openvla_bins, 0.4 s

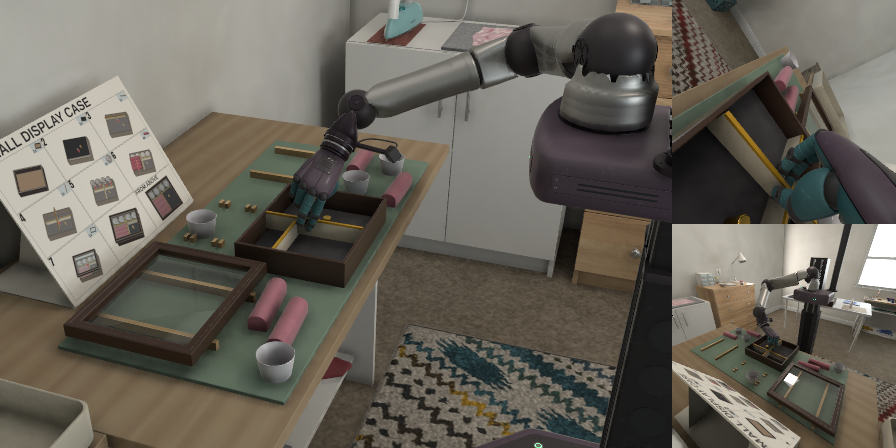R -54 -5 1538, -37 80 46, -28 38 -88, 0, tips 15 39 124, 23 53 125, 5 53 125, -10 43 56, -22 42 51. Base. Camera 1599, 0 -87 -49

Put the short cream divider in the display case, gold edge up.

128 132 130 128 128 128 0 126 113 136 129 135 131 129 135 133 128 128 128 128 128 128 128 128 128
